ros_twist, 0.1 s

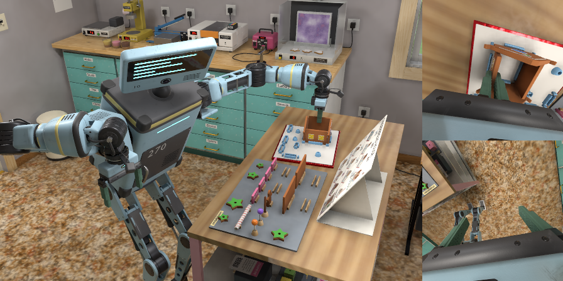R 328 -375 261, 0 0 -100, 0 -100 0, 110. L 403 717 94, 0 0 -100, 37 -93 0, 7. Base. Camera 1237 -962 1012, -59 64 -49, 75 66 -4

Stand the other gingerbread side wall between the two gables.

right_twist: {linear: {x: 0.000, y: 0.000, z: 0.000}, angular: {x: 0.00, y: 0.00, z: 0.00}}
right_gripper: {position: 0.110}
left_twist: {linear: {x: -0.001, y: -0.001, z: -0.003}, angular: {x: 0.00, y: 0.00, z: 0.00}}
left_gripper: {position: 0.000}
cmd_vel: {linear: {x: 0.000, y: 0.000}, angular: {z: 0.00}}
